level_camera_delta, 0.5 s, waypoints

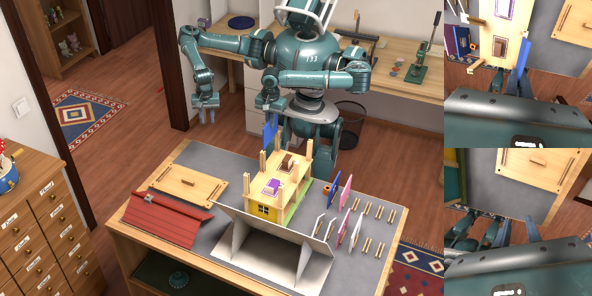R -134 1133 1515, 0 100 0, -100 0 0, 30. L 118 1080 1397, 0 100 0, -87 0 49, 5. Base. Camera 1419, -4 65 76, 100 6 0

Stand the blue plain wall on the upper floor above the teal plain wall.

L500548499500500500495 B500500500
